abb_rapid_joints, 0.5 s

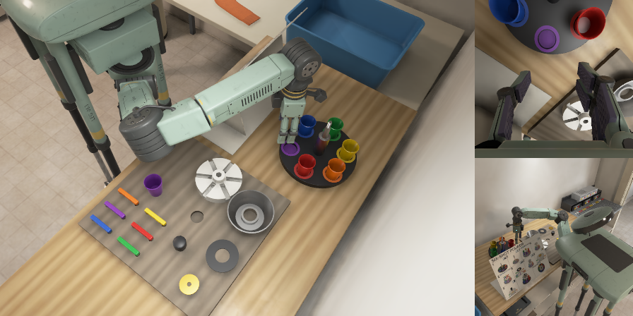R joints 30 117 -73 101 -60 100 27, 620 213 1030, 0 0 -100, 78 -63 0, 66. Torso joints 606. Base. Camera 958 -302 1826, -37 37 -85, 67 74 4
MoveAbsJ [29.5,116.9,-72.8,101.0,-60.1,99.6,27.2], vmax, fine, tool0;
g_MoveTo 66.1;
Set_torso [606.0];
Set_base [0.0,0.0,0.0];

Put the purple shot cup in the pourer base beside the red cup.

MoveAbsJ [49.9,113.2,-67.6,110.9,-59.7,100.9,29.5], vmax, fine, tool0;
Set_base [0.0,-0.2,0.0];
